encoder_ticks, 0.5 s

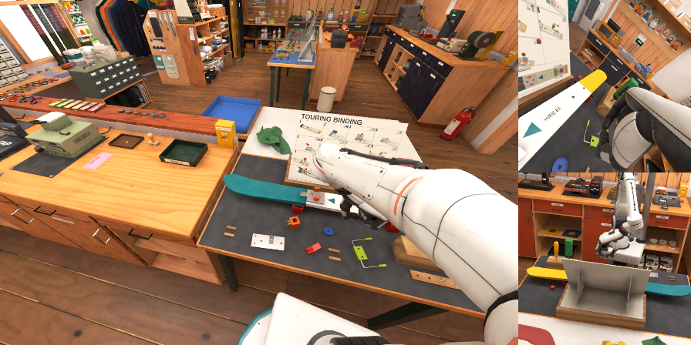R joints -23 -6 127 -69 88 90, 451 -5 144, -3 -10 -99, 24 -97 9, 0, tips 24 53 155, 26 78 158, 9 63 92, -14 60 81, -31 59 74. Torso joints 472. Base. Camera 17 186 700, 66 25 -70, 36 -93 0
1791,1985,3498,1264,3052,3075,0,24,53,155,26,78,158,9,63,92,-14,60,81,-31,59,74,472,0,0,2048

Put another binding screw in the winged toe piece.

1718,2167,3287,1285,3110,3081,0,25,58,153,27,73,155,9,63,92,-14,60,82,-30,58,75,472,0,0,2048
